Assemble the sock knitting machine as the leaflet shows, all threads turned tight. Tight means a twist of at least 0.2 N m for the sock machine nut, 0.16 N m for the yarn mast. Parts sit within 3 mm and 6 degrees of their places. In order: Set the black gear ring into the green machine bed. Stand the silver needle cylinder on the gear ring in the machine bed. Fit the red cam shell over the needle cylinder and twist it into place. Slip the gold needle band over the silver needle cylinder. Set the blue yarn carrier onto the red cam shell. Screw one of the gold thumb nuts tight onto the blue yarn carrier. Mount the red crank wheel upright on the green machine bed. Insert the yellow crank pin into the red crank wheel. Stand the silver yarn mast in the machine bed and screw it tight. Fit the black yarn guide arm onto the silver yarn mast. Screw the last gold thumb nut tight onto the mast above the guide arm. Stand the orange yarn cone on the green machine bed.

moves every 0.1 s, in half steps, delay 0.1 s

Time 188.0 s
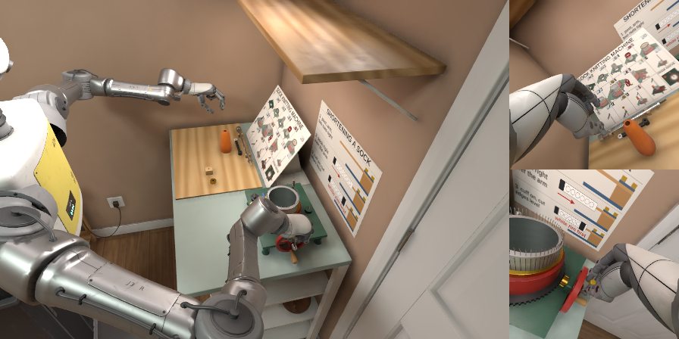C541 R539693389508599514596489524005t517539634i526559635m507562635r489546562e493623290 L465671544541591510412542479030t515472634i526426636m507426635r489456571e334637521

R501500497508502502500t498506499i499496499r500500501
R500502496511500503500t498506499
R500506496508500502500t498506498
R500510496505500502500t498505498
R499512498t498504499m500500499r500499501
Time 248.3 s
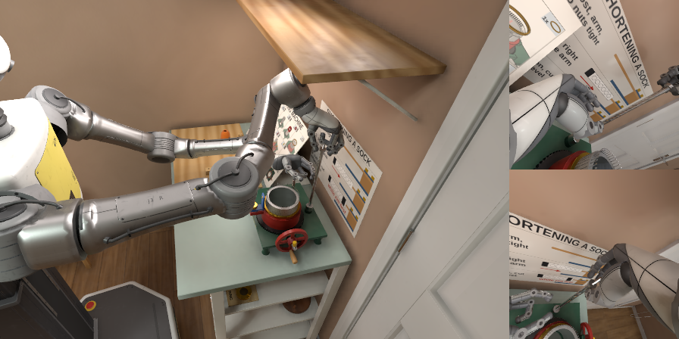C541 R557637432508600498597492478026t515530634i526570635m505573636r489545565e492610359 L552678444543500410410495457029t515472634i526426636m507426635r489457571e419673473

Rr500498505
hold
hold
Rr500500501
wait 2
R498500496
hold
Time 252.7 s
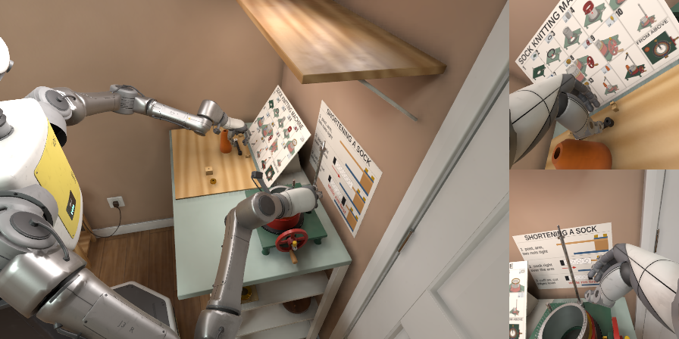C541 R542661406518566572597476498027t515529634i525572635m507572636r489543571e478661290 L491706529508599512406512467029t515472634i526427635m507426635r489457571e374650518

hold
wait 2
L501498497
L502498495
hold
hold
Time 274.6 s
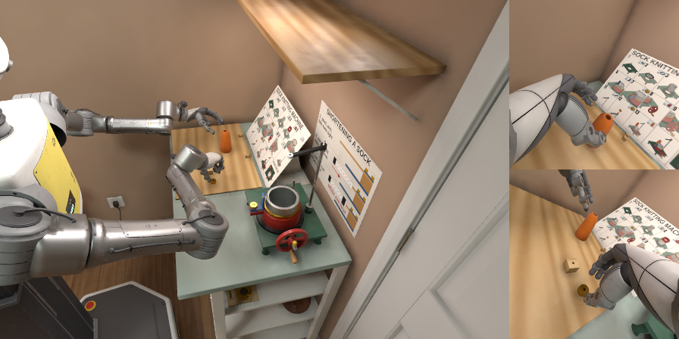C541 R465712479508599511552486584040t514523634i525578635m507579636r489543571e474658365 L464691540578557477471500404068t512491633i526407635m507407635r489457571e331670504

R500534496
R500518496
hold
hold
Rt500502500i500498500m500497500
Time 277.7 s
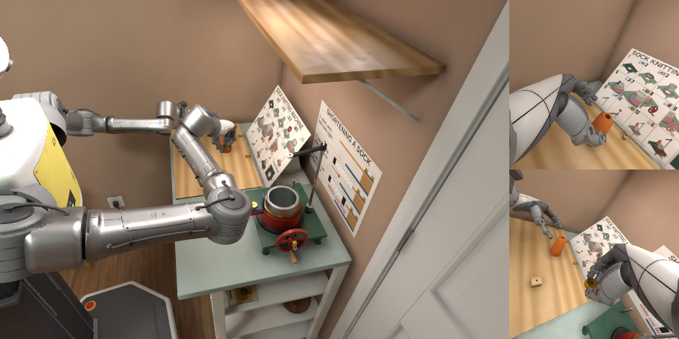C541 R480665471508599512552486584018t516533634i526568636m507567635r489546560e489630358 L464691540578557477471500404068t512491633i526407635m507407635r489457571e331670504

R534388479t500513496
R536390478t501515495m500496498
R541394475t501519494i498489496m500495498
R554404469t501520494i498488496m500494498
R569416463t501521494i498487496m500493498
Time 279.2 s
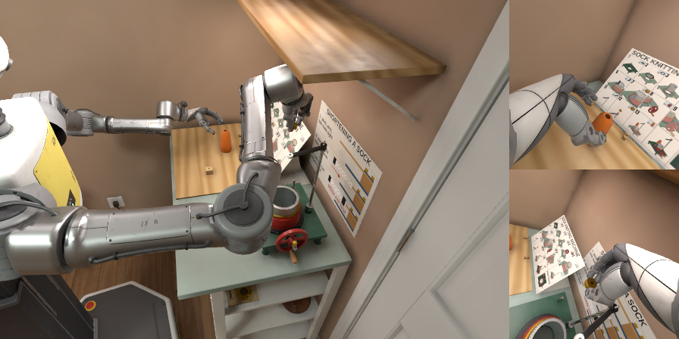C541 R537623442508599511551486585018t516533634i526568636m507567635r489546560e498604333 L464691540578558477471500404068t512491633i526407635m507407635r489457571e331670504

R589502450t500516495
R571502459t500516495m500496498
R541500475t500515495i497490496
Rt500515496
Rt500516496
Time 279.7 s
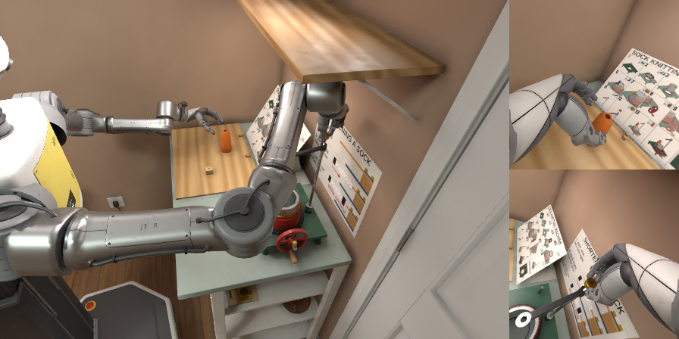C541 R558624432508599511551486585018t516533634i526568636m507567635r489546560e499604331 L464691540578558477471500404068t512491633i526407635m507407635r489457571e331670504

Rt501519494i498488496m500495498
Rt501521493m500494498
R498506496500498500500t501520493
R498512496t501519494
R498514496t501518494m499495498
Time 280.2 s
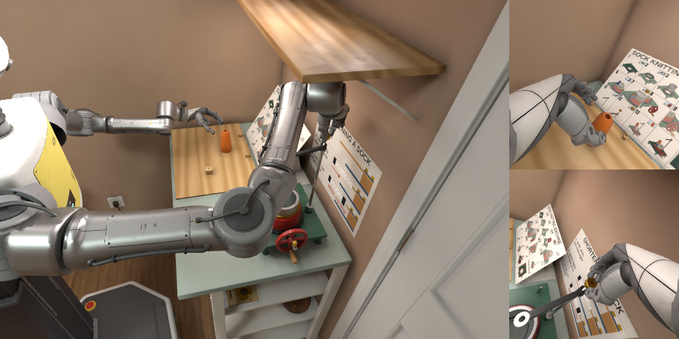C541 R558624432508599511550486585018t516534634i526568635m507567635r489546560e499604331 L464691540578558477471500404068t512491633i526407635m507407635r489457571e331670504

R496514497t501518494
R496512497t501517494
R498510496t500517494
R498506496t500518494
Rt501519494m500494498
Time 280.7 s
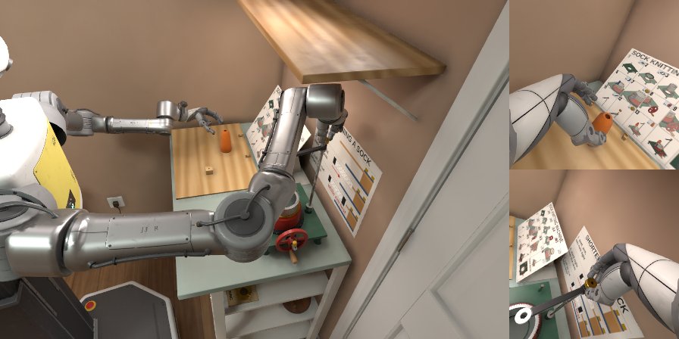C541 R557628432508599511550486585018t516534634i526568635m506567634r489546560e499607330 L464691540578557477471500404068t512491633i526407635m507407635r489457571e331670504

Rt501521493i498486496m500493498
Rt501522493
R498500496500508500500t500520494i498487496m500494498
R497502499501546502500t500516495i498489496m501496498
R496502500501588502500t499512497i498490497m501497499
R495502503502614499500t499509497i498492497m500498499
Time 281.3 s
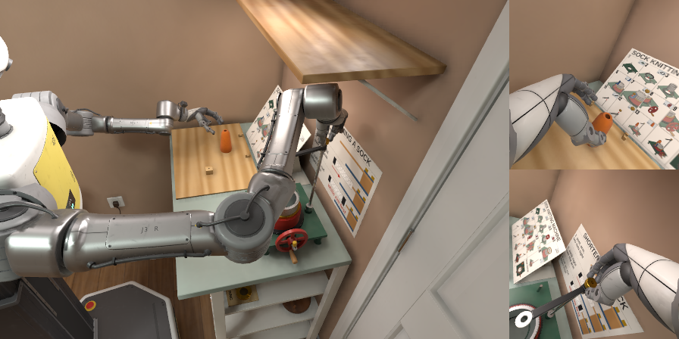C541 R558628431509599510560487579018t516534634i526568636m507567635r489546560e499607330 L464691540578558477471500404068t512491633i526407635m507407635r489457571e331670504

R496502505501620497500t499508498i498493498m500499500
R498502505499620498500t499507498
R497500504499616498500t499509498
R499500503499600498500t499510497
R499502503496580497500t499511497m500498499e441478627
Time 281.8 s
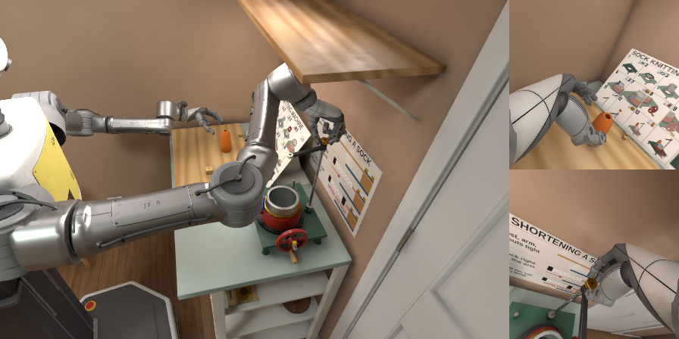C541 R557629432513599499599487491019t516532634i526567635m507568635r489546560e494605353 L464691540578557477471500404068t512491633i526407635m507407635r489457571e332670504

R500502500497570499500t499510497e430464624
R499500498499556498500t500506499i499497499m500499500
R499498498499532498500t500501500i500499500m500500501
R498500496499500498500t500499500i500501500
R497502495499468498500t500499500m500500499e541524441
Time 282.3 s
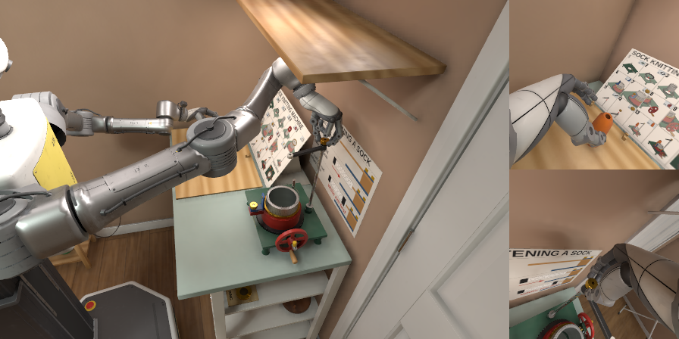C541 R557629432510599492581487443020t516532634i525567635m507568635r489546560e480599379 L464691540578557477471500404068t512491633i526407635m507407635r489457571e332670504

R497500490500446500500t500499500i500501500m500500499e558540410
R497498490502438499500t500499500i500501500m500501499
R496496493502424499500t500497500i500503500m500503500
R496496493500402500500
R498498492501386502500i500503500r500499501
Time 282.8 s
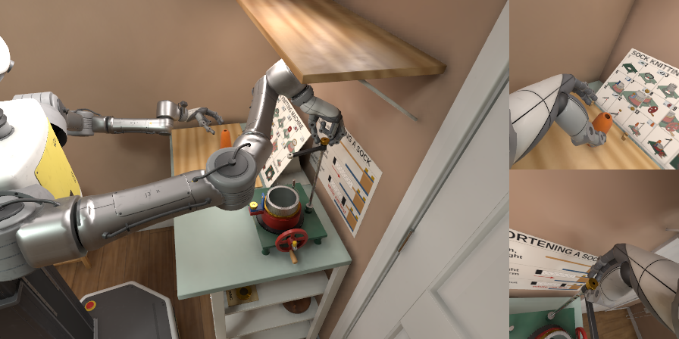C541 R557629432514599496597485482025t515529634i526569635m507571635r489546560e492607358 L464691540578557477471500404068t512491633i526407635m507407635r489457571e331670504

R499498489501380502500t500501500r500498505e526516384
R501496490503380501500t500501500r500498508e517506409
R502494492504382503500r500498509
R503496496505410502500t501504500i500496500m500496500r500499507
R500492500504454500500t501505500i500495500m500495500
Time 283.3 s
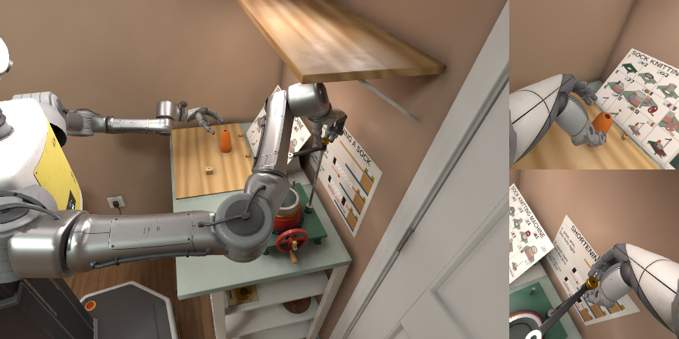C541 R557630431510599508566488574028t515529634i526572635m507572635r489544568e499610332 L464691540578558477471500404068t512491633i526407635m507407635r489457571e331670504

Rt500501500i500499500m500499500
R498496496t501509498i499497499m500497499r500500499
R497498495501528502500t501517495i499494498m500494497r500500497
R496498497500570500500t502520493i499492497m499491496
R496498500500602500500t501518494i499491497r500500497
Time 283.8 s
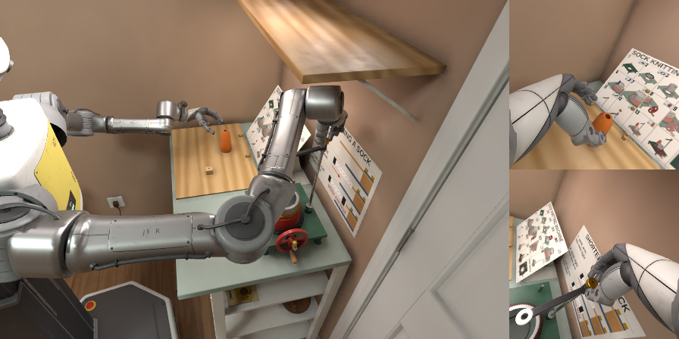C541 R557629431508599511555487582020t516533634i525569635m507569635r489543570e499609331 L464691540578558477471500404068t512491633i526407635m507407635r489457571e331670504

R497498504501616497500t501518494i498490497m499490496r500500497
R497496504501620497500t501519494i498489497r500500497
R499496503499620498500t501520494r500500497e466478634
R499496503497608499500t501519494m500492497r500501497
R499496503497588499500t501519494i499492498m500494498r500501497
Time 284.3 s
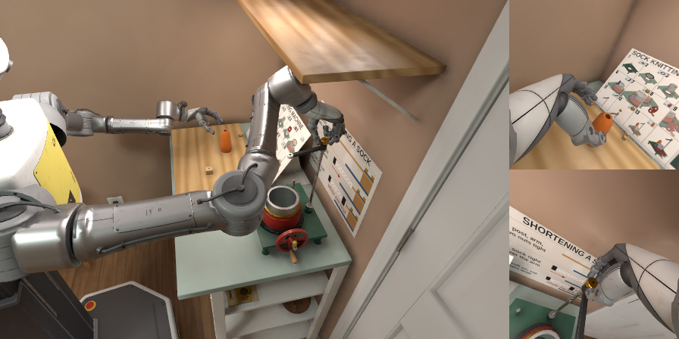C541 R557629432513599501599487500018t516533634i525567635m506567634r489543565e495608350 L464691540578558477471500404068t512491633i526407635m507407635r489457571e331670504

R500498500497574499500t501518494i499493498m501495498r500501497e436466625
R500498500497564499500t501514496i499495498m500496498e422456626
R499496498498544496500t500505499i499498500m500498500r500500501
Rt500499500i500501500m499500500
R498500496499482498500e520514473
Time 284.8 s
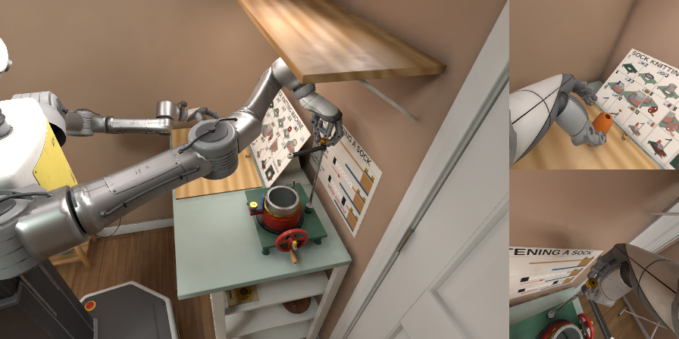C541 R557629432510599491581487443019t516533634i525568635m506568635r489544562e481600378 L464691540578557477471500404068t512491633i526407635m507407635r489457571e332670504

R497500495500454500500m500500499e551540422
R497498490501438502500t500499500i500501500m500500499
R497496490501432502500t500498500i500503500m500502499
R496498493500412500500i500502500
R496500493501392502500
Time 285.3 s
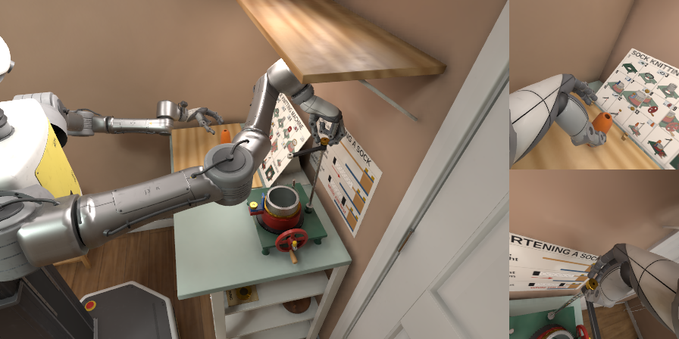C541 R558629432514599495596486475024t515529634i526569635m505569634r489544563e491606361 L464691540578558477471500404068t512491633i526407635m507407635r489457571e331670504

R499500489501382502500i500501500m501501501r500499503
R501498488501380502500m501501501r500499505
R500498491503380501500i500502500m501501501r500499506
R499496494503390501500t500502500i500499500m501499500r500500505
R500494496504430500500t501505500i500497500m500496500
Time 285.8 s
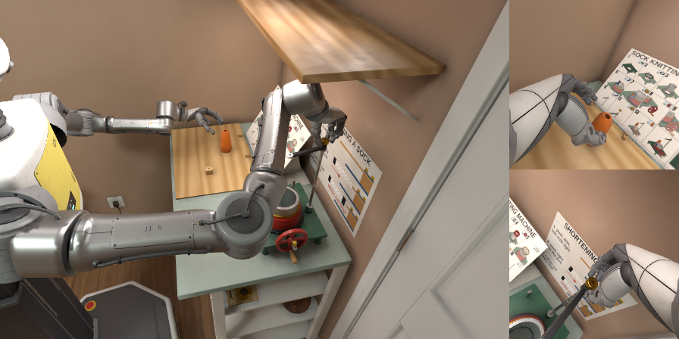C541 R557629431511599507574487566026t515529634i526572635m506572635r489543568e498611334 L464691540578558477471500404068t512491633i526407635m507407635r489457571e331670504

R501496497503470501500
Ri500497500m500497500
Rt501510497i499497499m500496498r500500499
Rt502521493i499492497m500492496r500500497
Rt502523492i498491497m499490496
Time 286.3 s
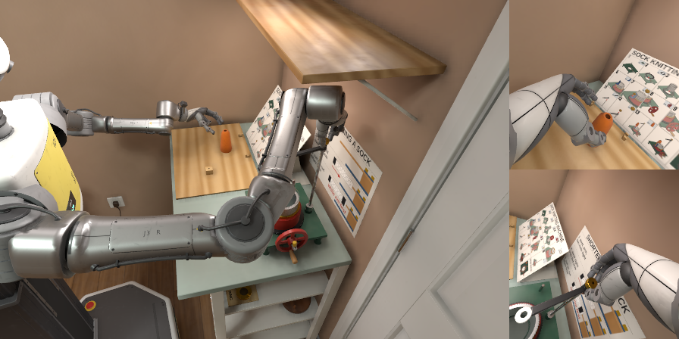C541 R557629432508599511549486586021t516532634i526569635m507568635r489543571e499611332 L464691540578557477471500404068t512491633i526407635m507407635r489457571e331670504

R496498497503510501500t501520493m500492496r500500497
R497498499500550500500t501520494m500491497r500500497
R496498500500590500500t501519494r500500497
R495498503499612498500t501519494r500500497
R497498504501618497500t501518494i499491498r500501497e485484590 L499498498
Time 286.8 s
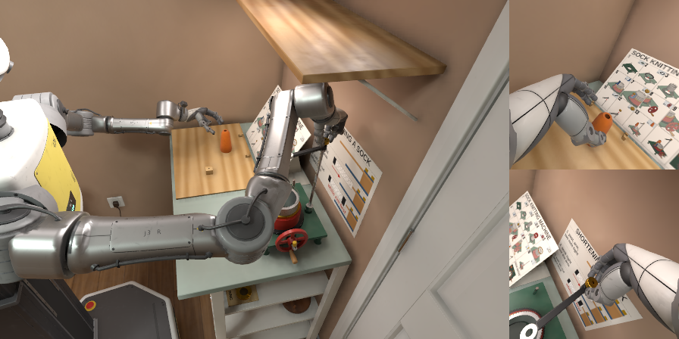C541 R557629431510599508574487566018t516534634i525569635m507568635r489543566e498611333 L464691540578558477471500404068t512491633i526407635m507407635r489457571e331670504

R498498505499620498500t501517495i499492498m499492497r500501497
R499498503499616498500t501517495r500501497
R499498503499600498500t501516495i499494498m500494497r500501498
R501498502497580499500t500515496i499495499m500495498e441472623
R500500500497568499500t500514496r500502499e432458623
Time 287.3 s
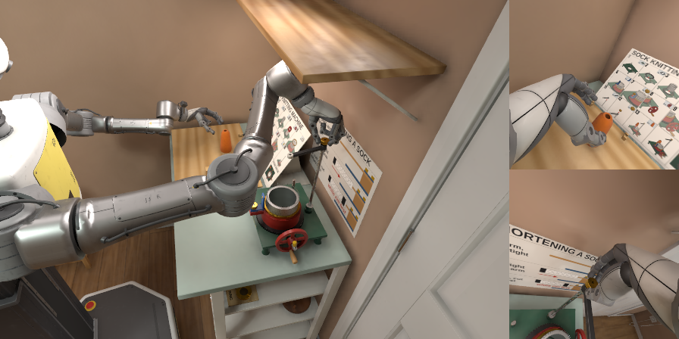C541 R557629432513599498598487482019t516533634i525568635m506567635r489545562e491607360 L464691540578558477471500404068t512491633i526407635m507407635r489457571e332670504

R499498498497556499500t500508498i500498499m500497499r500501500
R499496498498532496500t500501500i500499500m500499500r500499500
R498500496499500498500t500499500i500501500m500501500
R499500494499466498500
R497500490500446500500m500500499e561542406
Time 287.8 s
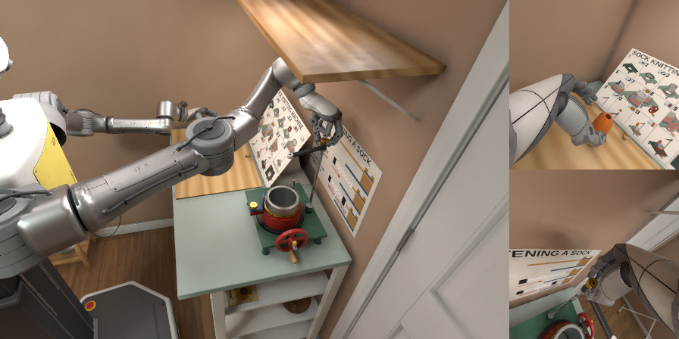C541 R557629433511599491581486443021t515532634i525569635m506569635r489545561e481601379 L464691540578557476471500404068t512491633i526407635m507407635r489457571e332670504

R497498490502438499500t500499500i500502500e553544408
R496496493503422501500t500498500m500502500
R496496493501400502500i500501500
R497498490501386502500
R499498489501382502500m500501500r500500503
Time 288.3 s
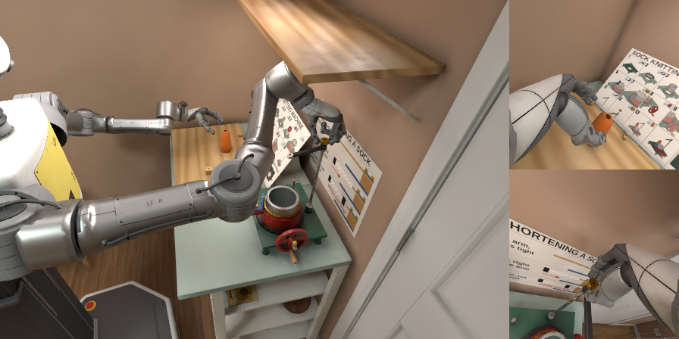C541 R557629433514599499599486501026t515529634i525571635m506571635r489545561e495610352 L464691540578557476471500404068t512491633i526407635m507407635r489457571e331670504

R501498490501380502500i500501500r500499506e515506410
R501496493503380501500t500501500r500499510
R502494495504408500500t501505500i500497500m501497500
R500494496504454500500m501496500
R498496496503486501500i500496500
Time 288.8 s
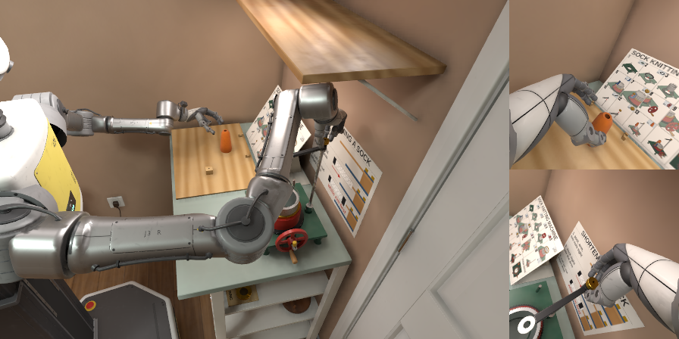C541 R557629432509599510555487583025t515530634i525571635m506571635r489543570e498611332 L464691540578557477471500404068t512491633i526407635m507407635r489457571e331670504

R498498496t500506498i500499499m500499499
R498498496500530500500t501515495i499495498m499496497r500500497
R496500497500576500500t502520493i499492497m499493496
R496498500500606500500t502519494m499492497r500500497
R496496505501618497500t502521493i498489497m500491497r500500497
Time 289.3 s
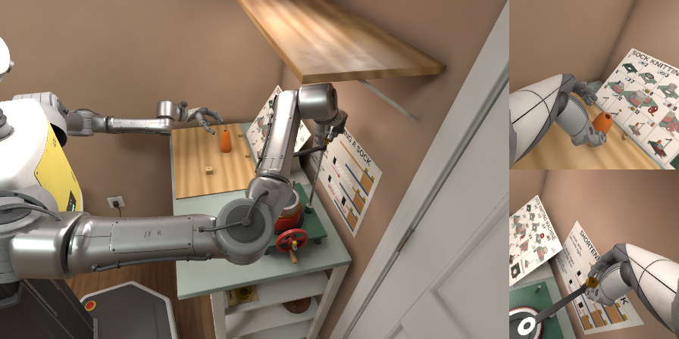C541 R557629431509599509568487572019t516534634i525569635m506569634r489544569e498612332 L464691540578558477471500404068t512491633i526407635m507407635r489457571e331670504

R498496505499620498500t502522492i498488497m500491497r500500497
R500496504499620498500t502523492m500491497r500500497
R499496503499606498500t502523492m500492497r500500497e452470639 Le507500501
R499498503498586496500t502522493i499491497m500493498r500501497
R501498502497572499500t501520494i499492498m500494498r500501497e436458621
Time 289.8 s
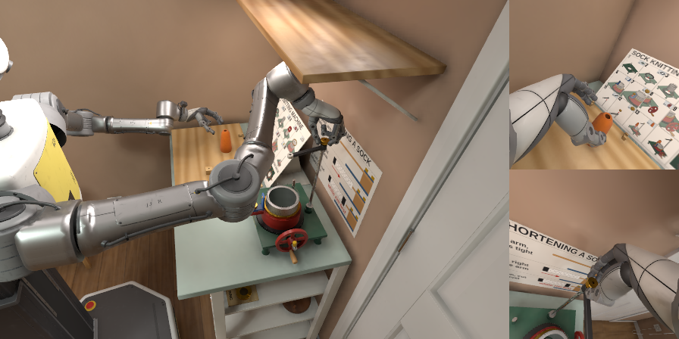C541 R557629432513599499599487489018t516534634i525568635m506567634r489544565e492609358 L464691540578557477471500404068t512491633i526407635m507407635r489457571e332670504

R500498500497564499500t501514496i499495499m500496499e422452621
R499496498499542498500t500505499i499498500m500499500r500499501
R499496498499514498500t500500499i499500500m500500499r500499502
R500500496499478498500t500499500i500500499m500500499
R497500495500452500500i500501499m500500499e553540421
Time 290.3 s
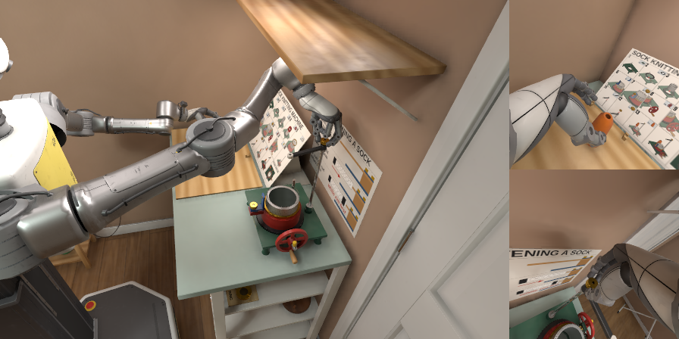C541 R557629433510599491580486442020t516532634i525569636m506569635r489544563e480601379 L464691540578557477471500404068t512491633i526407635m507407635r489457571e332671504

R497498490500440500500t500499500i500502500e554552410 Le503500501
R497498490500430500500t500498500i500503501m500502500e547548411
R496498493500410500500i500502500e549534388
R496498493501390502500
R499498489502382504500r500500502
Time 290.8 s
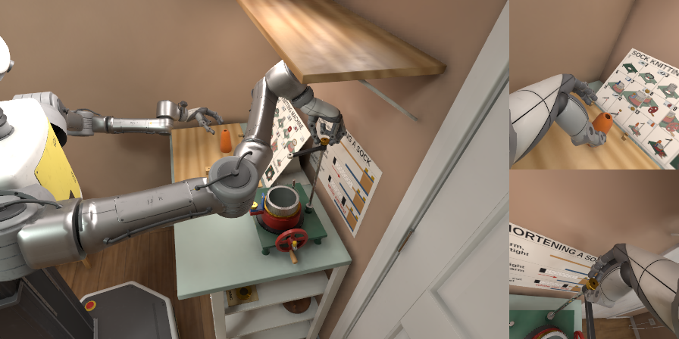C541 R557629433515599497599485493026t515529634i525571635m506571634r489544564e493611355 L464691540578557476471500404068t512491633i526407635m507407635r489457571e331670504

R501498488502380504500i500501500r500500504
R500498491503380501500m500501501r500500505
R500496496504394500500t500502500i500500501m500499501r500500506
R501494497504434500500t501504501i500497501m500496501r500500504
Rt501504500i500496500
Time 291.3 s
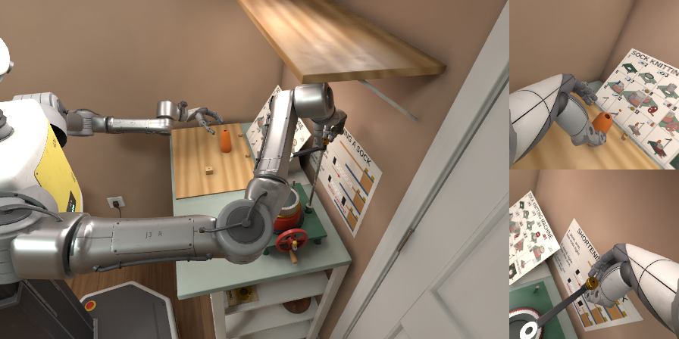C541 R557630431509599510559487580026t515530634i525572635m506572635r489543569e498614333 L464691540578557477471500404068t512491633i526407635m507407635r489457571e331671504

R498496496t500502499i500499499m500499499
Rt501507498i500498499m500498499r500500498
Rt501513496i499496498m500496497r500500497
Rt502518495i499492498m500492497r500500497
Rt502522492i498489497m500490496r500500497
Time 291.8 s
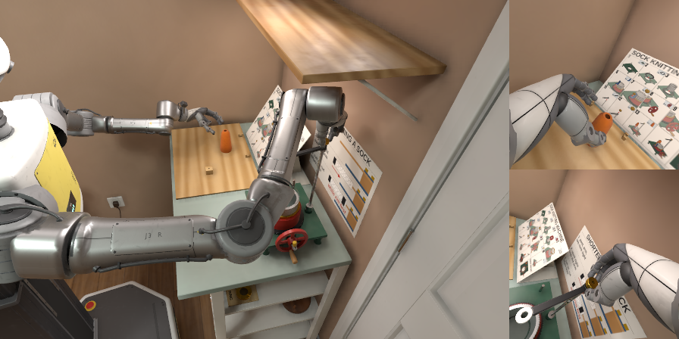C541 R557629432508599512550486586020t516533634i525569635m506569635r489544570e498613333 L464691540578558477471500404068t512491633i526407635m507407635r489457571e331671504

Rt502523492m500490496r500500497
Rt502523492i499489497m500489496r500500497
R498494496t502521493m499490496r500500497
Rt501520493i499490497m499491496r500501497
Rt501518494i498491497r500501497
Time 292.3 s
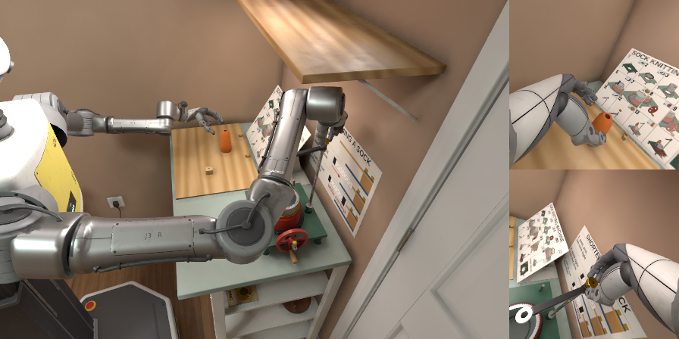C541 R557629431507599512550486586018t516534634i526568635m506568635r489544565e498613333 L464691540578558477471500404068t512491633i526407635m507407635r489457571e331671504

Rt501516495i498493498m500493497r500501497
Rt501515496m500494498
R498496496500532500500t501515496r500501498
R497498499500578500500t501514496i499493498
R496498502499610498500t500514496r499502499
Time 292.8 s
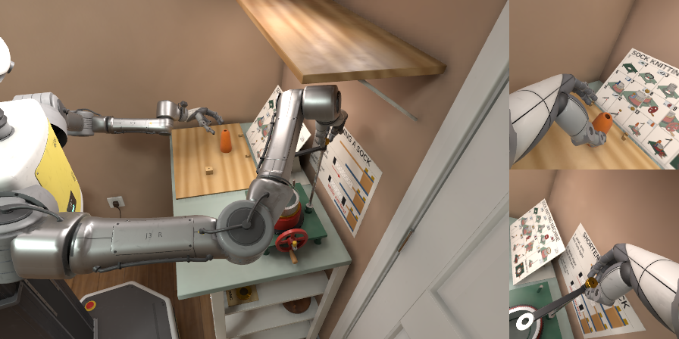C541 R557629431509599510562487577019t516533634i525569635m506568635r489545561e498613333 L464691540578558477471500404068t512491633i526407635m507407635r489457571e331671504

R496496505499618498500t500513496i499494498m500495498e485484583
R497496504499620498500t500512496
R499496503499620498500t500512496
R498496501499604498500t500514496i499495499
R498496501497582499500t501516495
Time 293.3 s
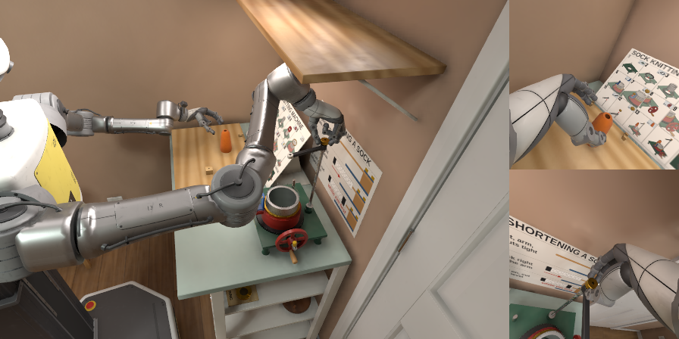C541 R557629432513599499598487487019t515532634i525567635m506567635r488547560e494611353 L464691540578558477471500404068t512491633i526407635m507407635r489457571e331671504

R500498500497570499500t501518495i499495499m500495498e437454616
R499498498497562499500t501513497i500496499m500496499
R499496498499540498500t500504499i500499499m500499499e436466589
R496498497499512498500t500499500i500501500m500501500
R498498496499478498500
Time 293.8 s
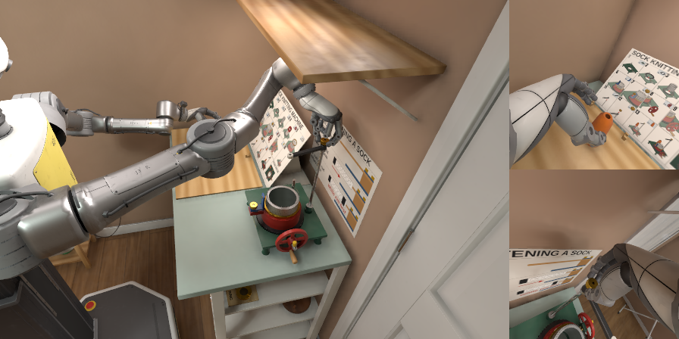C541 R558629433511599491580486441020t515532634i526568635m506568635r488547560e480602380 L464691540578557477471500404068t512491633i526407635m507407635r489457571e331670504

R498500492500454500500t500498500i500501500m500500499e552538424
R496500488501440502500e552554415 Le505500502
R495500491501432502500t500498500i500502500m500501500
R496500493500412500500i500502500
R496500493498394501500
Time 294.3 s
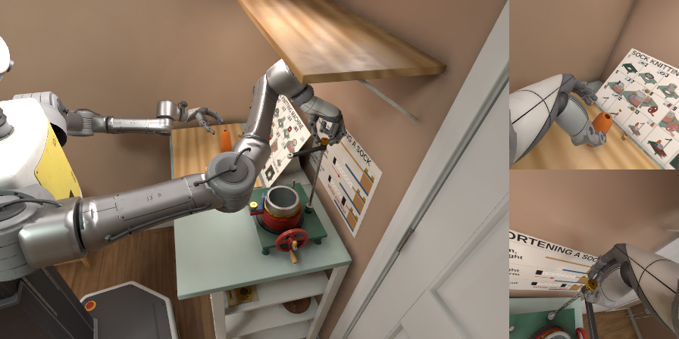C541 R558629432514599497597485482025t515529634i525570635m506569635r488547560e491610362 L464691540578557477471500404068t512491633i526407635m507407635r489457571e331670504

R499500489499382503500i500501500m500502500r500499503e533522380
R499500489502380504500i500501500r500499505e523514399
R500500491502378504500i500502500m500502500r500499506e513500423
R502498495503390501500t500503500i500500501m501498500r501497509e505494459
R501494497504430500500t501505500i500497500m501496500
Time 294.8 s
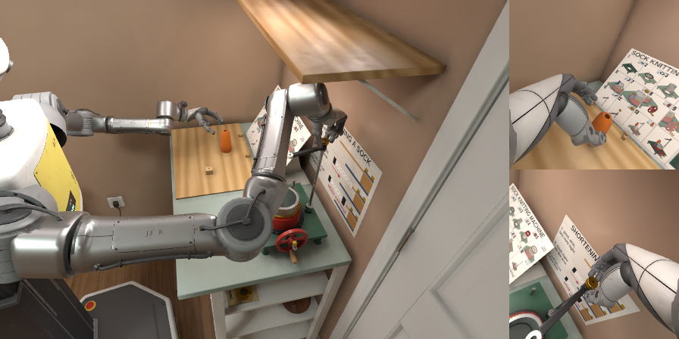C541 R557629431510599508567487574028t515528634i525572635m506572635r489546566e498614335 L464691540578557477471500404068t512491633i526407635m507407635r489457571e331670504

Rt501505500i500496500
Rt500504499i500498499m500499499r500500501
R498500496501510502500t501513496i499495498m499496498r500501498
R496500497500550500500t502521493i499491497m499492496r500500497
R496500500500592500500t502523492i499489497m499490496r500500497
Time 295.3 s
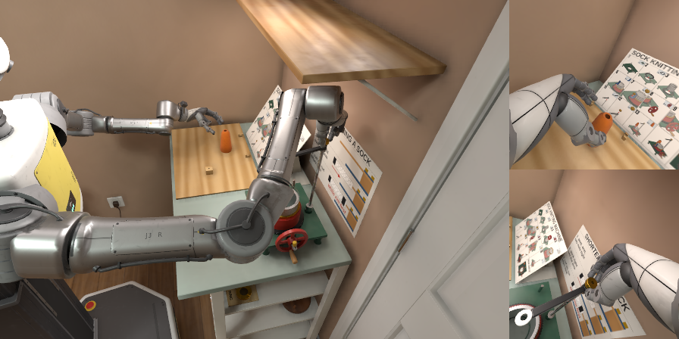C541 R558629431508599511555486582020t516533634i525569635m507568634r489544570e498614333 L464691540578558477471500404068t512491633i526407635m507407635r489457571e331670504

R495498503500614500500t502524491i498488496m500490496r500500497
R496498505499620498500t502523491r500500497
R498498505499620498500t502524491i497487496r500500497
R500498504499614498500t502523492i498488497r500500497
R499498503498596496500t502523492i498489497m500492497r500501497
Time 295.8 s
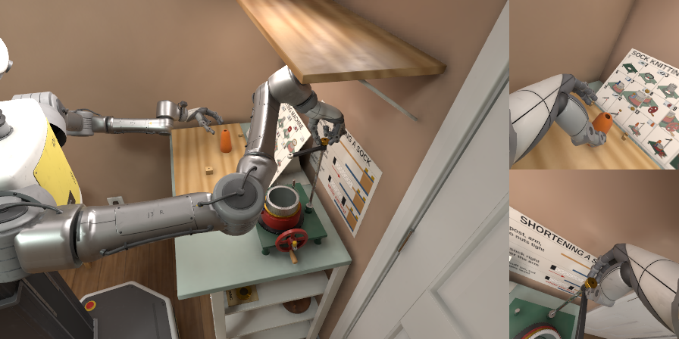C541 R557629432513599500599487499018t516533634i525568634m507566634r489544566e495613350 L464691540578557477471500404068t512491633i526407635m507407635r489457571e331670504

R499498503496578497500t501522492i499491497r500501497e444458619
R501500502497568499500t501520494i499492498m500494498r500501497e431446617
R502498499499554498500t500511497i499496499m500497499r500500499
R500496500499530498500t500501500i499500500m500499500r500499502e447472570
R500498500499500498500t500499500i500501500m500500499
